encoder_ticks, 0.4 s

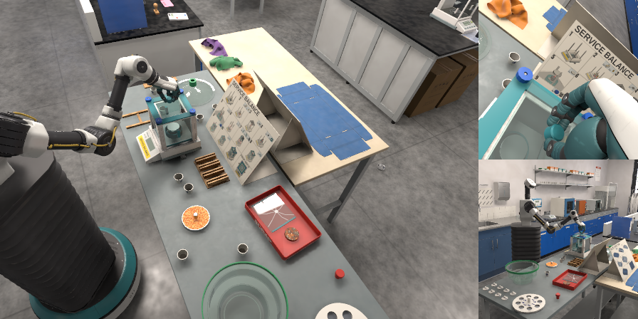R joints 40 8 89 -18 -99 34, 569 -351 273, 1 -1 -100, 71 -71 1, 13, tips 15 31 124, 23 58 125, 6 60 125, -10 43 56, -22 41 51. Torso joints 443. Base. Camera -341 -912 1123, 63 16 -76, 31 -95 6
2498,2134,3063,1838,925,2436,13,15,31,124,23,58,125,6,60,125,-10,43,56,-22,41,51,443,0,0,2048

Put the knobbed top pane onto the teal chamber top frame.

2487,2133,3066,1839,938,2451,0,16,50,117,21,49,121,6,50,121,-10,43,56,-21,41,51,443,0,0,2048
